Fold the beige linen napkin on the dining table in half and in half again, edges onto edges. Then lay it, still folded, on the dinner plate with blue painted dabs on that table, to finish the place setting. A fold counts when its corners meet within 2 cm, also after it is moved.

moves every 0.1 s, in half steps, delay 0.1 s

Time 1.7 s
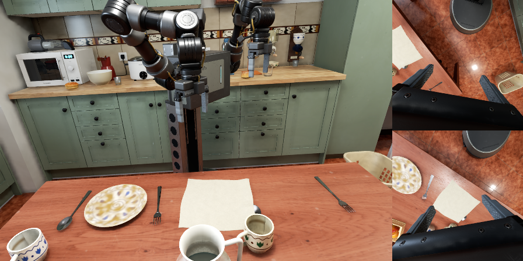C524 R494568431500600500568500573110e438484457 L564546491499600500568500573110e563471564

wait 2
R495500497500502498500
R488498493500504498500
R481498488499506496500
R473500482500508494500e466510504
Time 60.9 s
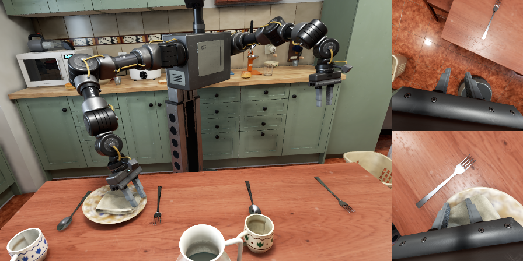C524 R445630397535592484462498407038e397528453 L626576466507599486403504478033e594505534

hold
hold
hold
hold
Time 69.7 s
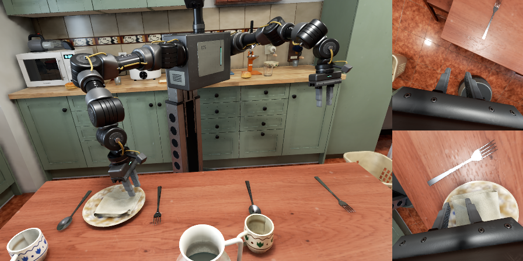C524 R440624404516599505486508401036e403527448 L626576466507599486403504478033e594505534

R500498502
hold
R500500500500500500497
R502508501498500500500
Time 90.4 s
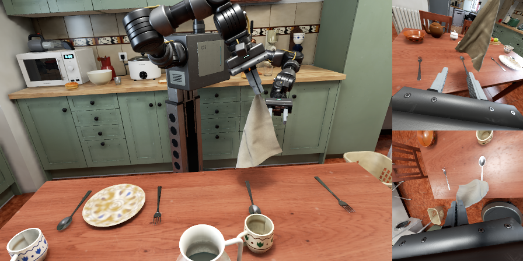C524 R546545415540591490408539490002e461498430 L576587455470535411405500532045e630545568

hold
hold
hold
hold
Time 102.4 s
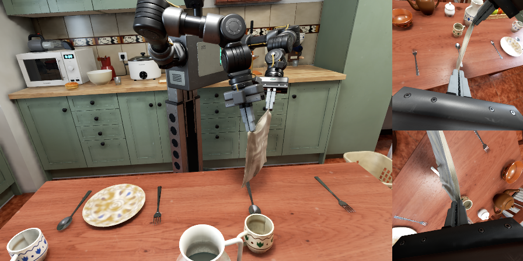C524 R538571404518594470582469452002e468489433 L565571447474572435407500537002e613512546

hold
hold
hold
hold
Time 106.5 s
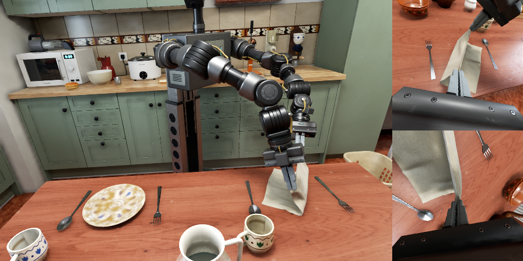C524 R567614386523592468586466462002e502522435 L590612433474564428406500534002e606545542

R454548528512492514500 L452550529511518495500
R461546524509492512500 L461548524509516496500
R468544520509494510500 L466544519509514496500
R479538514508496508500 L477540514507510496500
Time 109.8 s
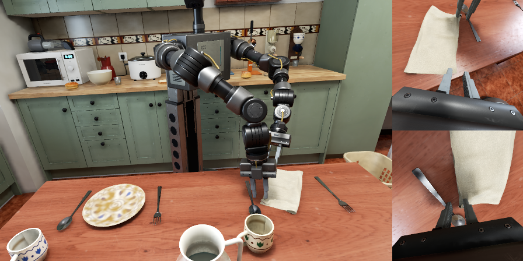C524 R548629397510598484593485467026e495526432 L570627444466574442414500550026e602548541

R522428488 L522430488
R520450489 L518450489
hold
hold
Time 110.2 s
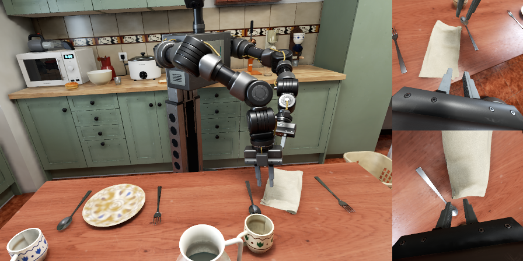C524 R551617396510598484593485467026e496518433 L573616443466574442414500550026e606540541

hold
hold
hold
R513502509504526499514 L510486516
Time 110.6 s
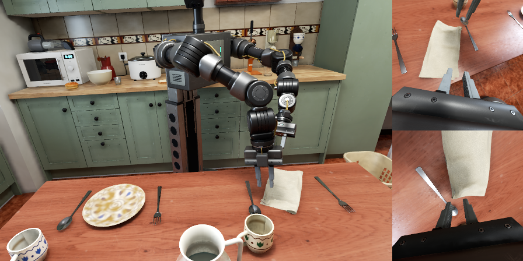C524 R551617396510598484593485467026e496518433 L573616442466574442414500550026e606540540

R525504516508554498500 L520474530
R533504523508568498500 L530466536
R533504523508570498500 L528466536
R532506521507570496500 L526466537
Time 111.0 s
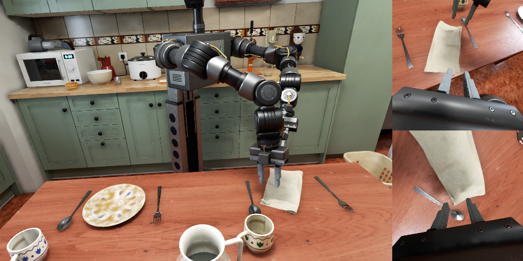C524 R556618399506599486575487436040e502521435 L577611448466574442414500550026e612537545

R530506521507570496500 L523466535
R530506521508570498500 L525468535
R532504521508568498500 L525468535
R533504523508568498500 L526468537
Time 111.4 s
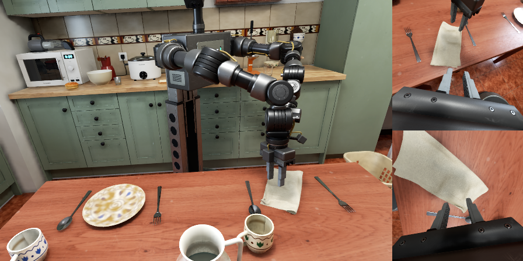C524 R562620403502599490535490407040e511527440 L582604455466574442414500550026e620531552

R532506521508568498500 L526466537
R530506521508568498500 L525466535
R530506521508568498500 L525468535
R530506521508570498500 L526468537
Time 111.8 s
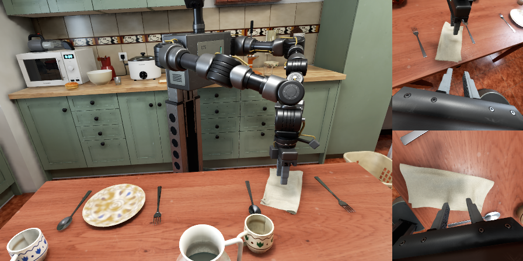C524 R568621407500600496487496401040e523533448 L588597463466574442414500550026e627526559

R532502521505566497500 L523470535
R519500512502540500500 L514480521
R507500502502516500500 L504490507
hold
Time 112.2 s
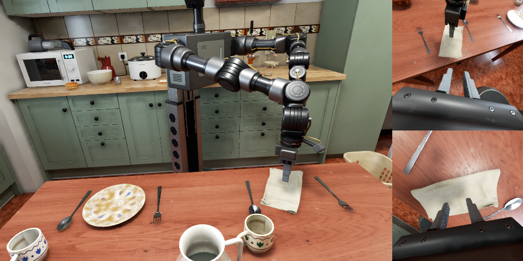C524 R573621411500600499452499412040e532539458 L592592468466574442414500550026e631522566

hold
hold
R502524500
R501548498
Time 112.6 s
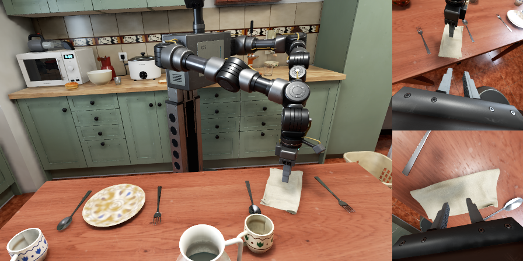C524 R573621411500600500451500413040e532539458 L592592468466574442414500551026e631522566

R499556496
R499544496
R500530498498500499500e493512496
R500522502498500499493e488494486
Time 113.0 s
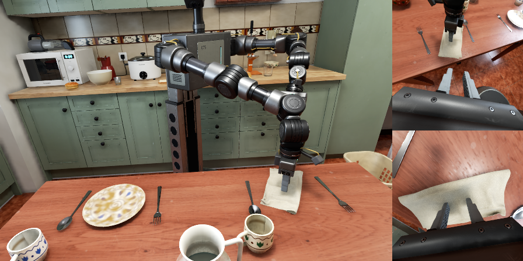C524 R573631410500600500451500413040e531545459 L592592468466574442414500551026e631522566

R502512501500500498500e490486484
R500506502501500498490
R500506502500500500490
R500508500500500500490e504514509
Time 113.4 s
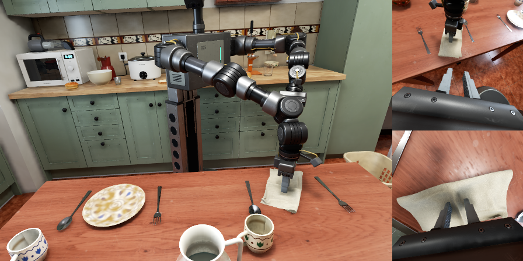C524 R573633410501600500451500413025e529543457 L591592468466574442414500551026e631522566

R500506500e505518511
R498506500500500500490
R498506500500500500490
R498506500500500500494
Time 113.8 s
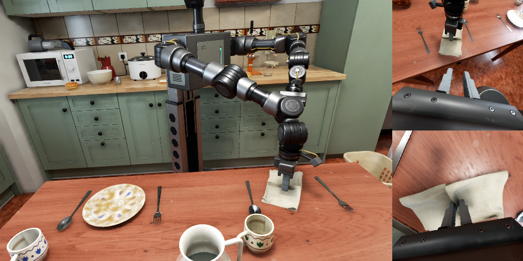C524 R573633410501600499451500413011e530545458 L592592468466574442414500551026e631522566

R498506500500500500494
R498508500
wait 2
R498488500500500502500e503496503
R498468500
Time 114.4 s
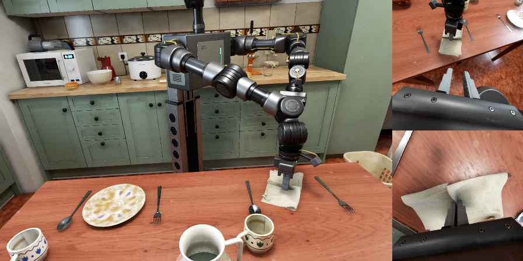C524 R573633410501600499451500413002e530544458 L592592468466574442414500551026e631522566

R498450499
R494440500
R490434502
R488430501
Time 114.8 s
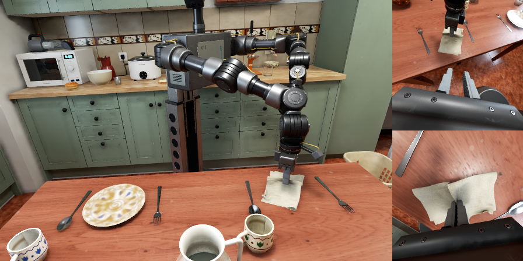C524 R573625410501600499451500413002e529537455 L592592468466574442414500551026e631522566

R484426502
R482424502
R480422503
R481428505
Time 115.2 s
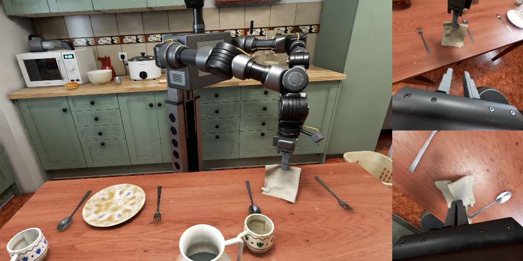C524 R570610410501600499451500413002e522523447 L592592468466574442414500551026e631522566

R486452503
hold
hold
hold
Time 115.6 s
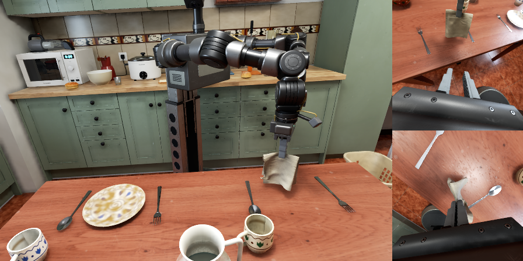C524 R567600411501600499451500413002e517515444 L591592468466574442414500551026e631522566

hold
hold
hold
hold
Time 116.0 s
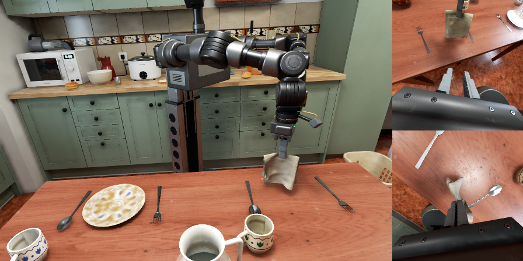C524 R568600411500600500451500413002e517515444 L592592468466574442414500551026e631522566

hold
hold
hold
hold
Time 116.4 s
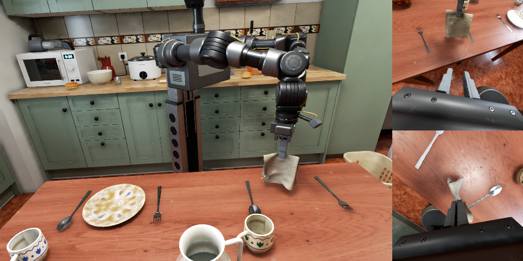C524 R568600411500600500451500413002e517515444 L592592468466574442414500551026e631522566

hold
hold
hold
hold
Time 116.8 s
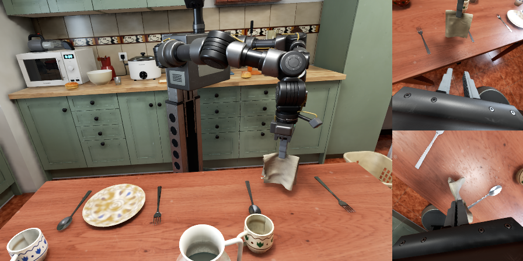C524 R568600411500600500451500413002e517515444 L592592468466574442414500551026e631522566

hold
hold
hold
R457494486
R415490474
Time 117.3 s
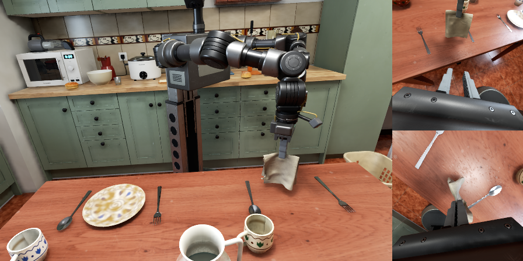C524 R568600411500600500451500413002e517515444 L592592468466574442414500551026e631522566

R390488466
R391490468498500500500
R393488467
R398488470
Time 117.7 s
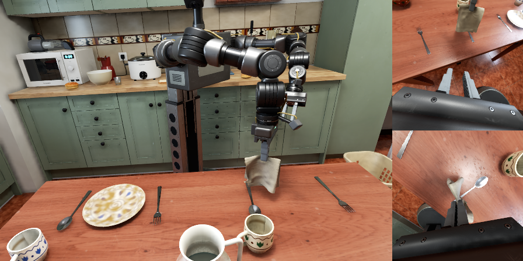C524 R548599405500600499451499413002e497511434 L591592468466574442414500551026e631522566

R395490469
R393494469498502500500
R391496470
R392496472
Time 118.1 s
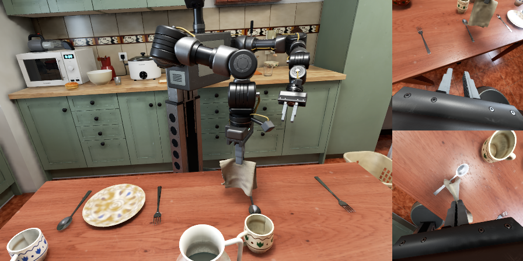C524 R527597399500600498451498413002e476509428 L592592468466574442414500550026e632522566

R392498474
R392498474499500502500
R392498474
R392498474
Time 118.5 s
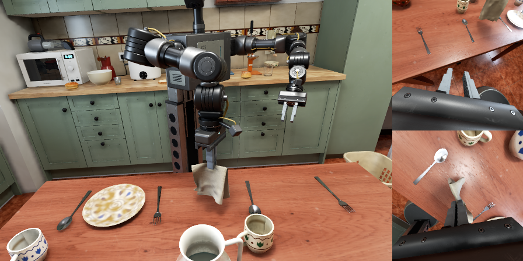C524 R505596393500600497450497413002e457509428 L592592468466574442414500551026e631522566

R390500474498500500500
R392500474
R393498476e430500518
R393498476499500502500e437504518
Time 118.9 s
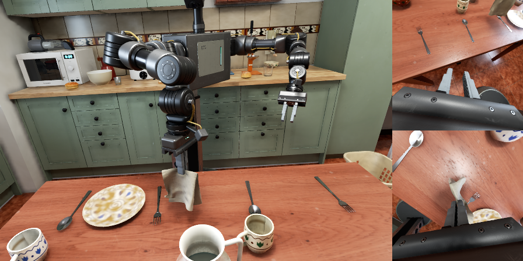C524 R482596387500600496451496413002e440511430 L592592468466574442414500551026e631522566

R395498477e439510520
R398500481499502502500e445516518
R401502484498502500500e447512520
R405504485
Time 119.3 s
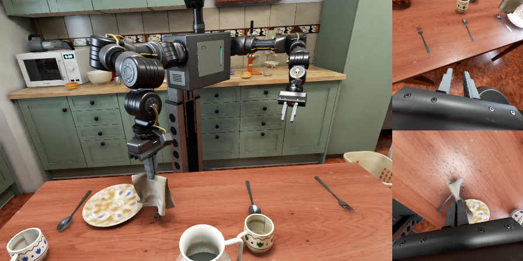C524 R463596383499600495451495413002e427513434 L592592468466574442414500551026e631522566

R406506489498500500500
R408506488499500502500
R409506490499500502500
R411506490
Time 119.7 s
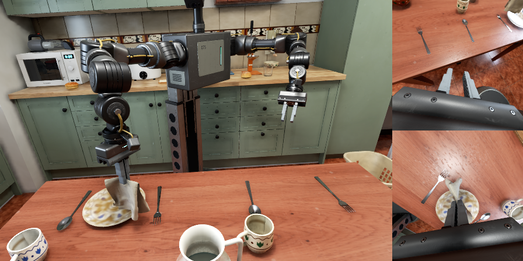C524 R441597380499600494450494413002e418515438 L592592468466574442414500551026e631522566

R411508492498500500500
R411510492
R412510494
R418508494499502502500
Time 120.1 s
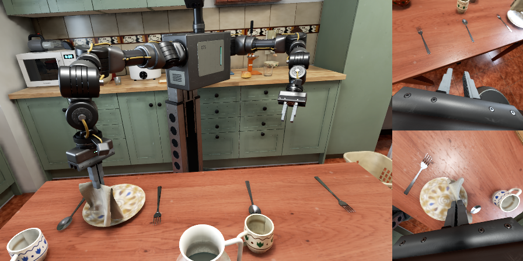C524 R423599378499600493450493413002e413518441 L592592468466574442414500551026e631522566

R447504495
hold
R500498500
hold
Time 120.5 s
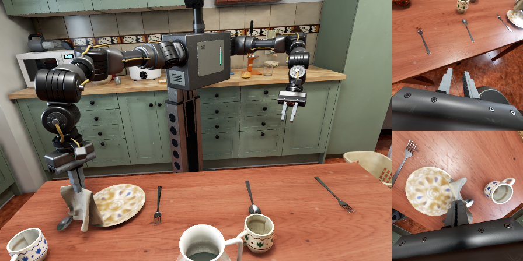C524 R411600377498600493450493414002e412520441 L591592468466574442414500551026e631522566

hold
hold
hold
hold
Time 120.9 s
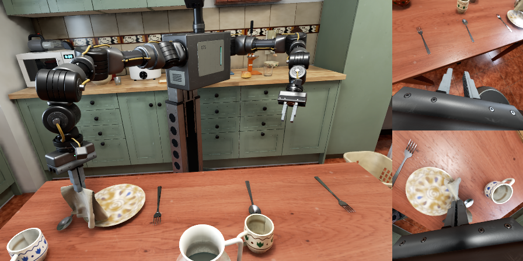C524 R411600377498600493450492414002e412520441 L592592468466574442414500551026e631522566

hold
hold
hold
hold
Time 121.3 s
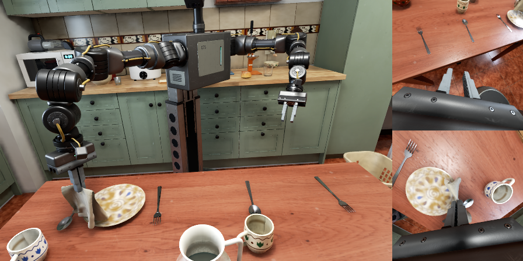C524 R412600377498600493450492414002e412520441 L592592468466574442414500551026e631522566

hold
hold
hold
hold
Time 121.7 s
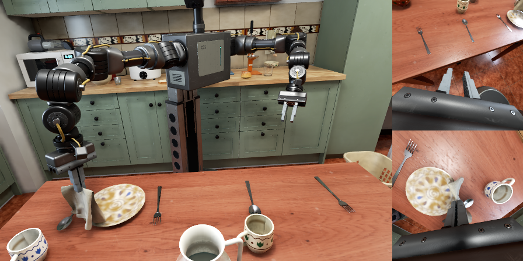C524 R411600377498600493450492414002e412520441 L592592468466574442414500551026e631522566

hold
hold
hold
hold
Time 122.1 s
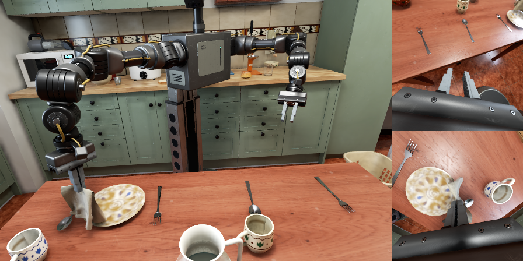C524 R411600377498600493450492414002e412520441 L592592468466574442414500551026e631522566

hold
hold
hold
hold
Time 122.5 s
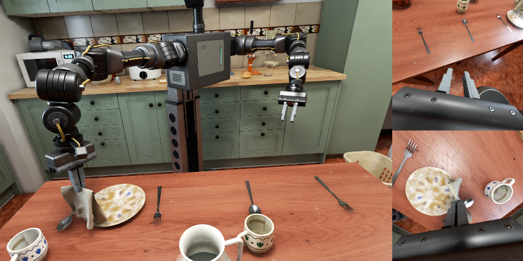C524 R412600377498600493450492414002e412520441 L592592468466574442414500551026e631522566

hold
hold
hold
hold
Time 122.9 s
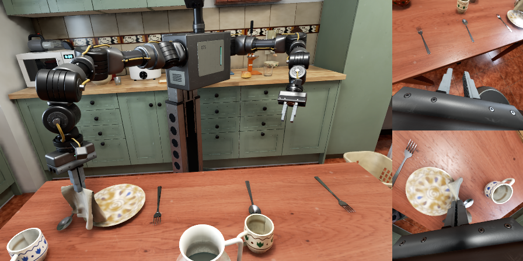C524 R412600377498600493450492414002e412520441 L592592468466574442414500551026e631522566

hold
hold
hold
hold
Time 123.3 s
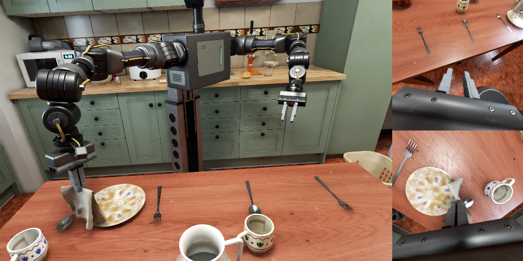C524 R411600377498600493450492414002e412520441 L592592468466574442414500551026e631522566

hold
R513512517
R525524533
R529532542501498498500
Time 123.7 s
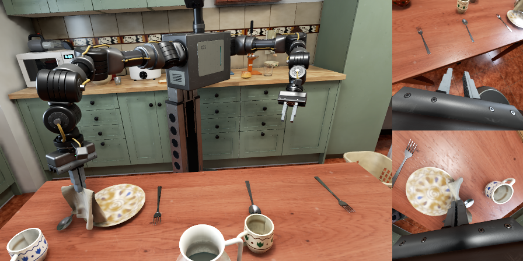C524 R412601378497600493450492414002e410520442 L592592468466574442414500551026e631522566

R530534544
R533538547504500499500
R535542549
R535544549504500499500
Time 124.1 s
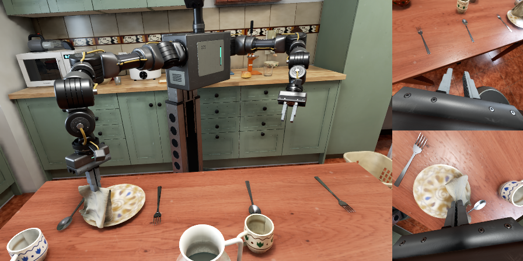C524 R419608387498600494450494414002e403525447 L591592468466574442414500551026e631522566

R532548552503500497500
R531548548503500497500
R528548546503500497500
R525546541503500497500
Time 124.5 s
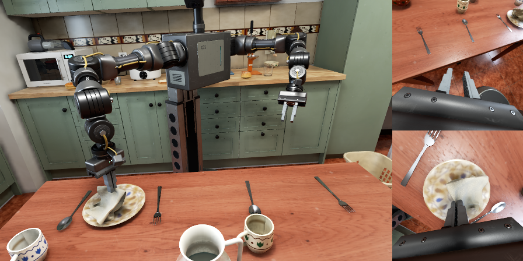C524 R425618397499600496450496414002e400528450 L592592468466574442414500551026e631522566

R522546540503500497500
R519538534504500499500
R518530530504500499500
R515522525
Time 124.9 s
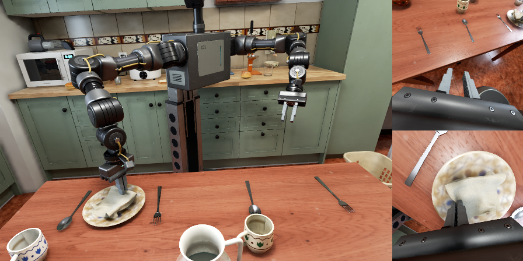C524 R430627405500600498450499413002e400528450 L592592468466574442414500551026e631522566

R514516521501500498500
R507508513
hold
hold
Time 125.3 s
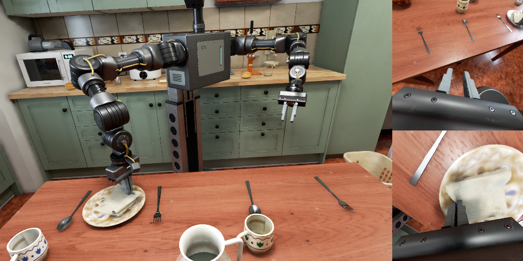C524 R433630409501600500450500414003e400528450 L592592468466574442414500551026e631522566

R500500500
hold
R500498500
R500496500
R500494500500500500510
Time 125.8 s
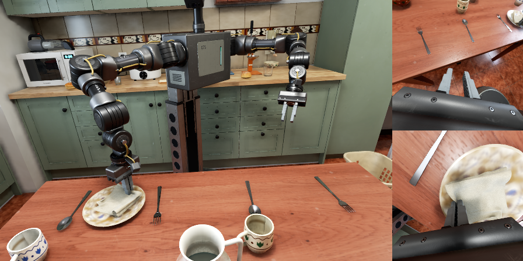C524 R433630409501600500450500414003e400528450 L592592468466574442414500551026e631522566

R500494502
R501494504500500500518
hold
R502496501
